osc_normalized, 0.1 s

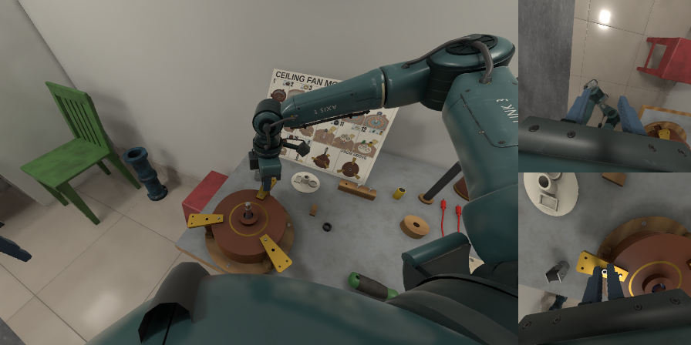R 441 -158 88, -1 1 -100, -98 17 1, 10. L 330 328 182, 1 0 -100, 70 -71 1, 46. Base. Head -18 46. Camera 106 -25 506, 66 -22 -72, -32 -95 0

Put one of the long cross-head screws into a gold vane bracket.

[0.000, 0.000, 0.000, 0.000, 0.000, 0.000, 1.00, 0.000, 0.000, 0.000, 0.000, 0.000, 0.000, 0.15, 0.000, 0.000, 0.000, 0.000, 0.000]
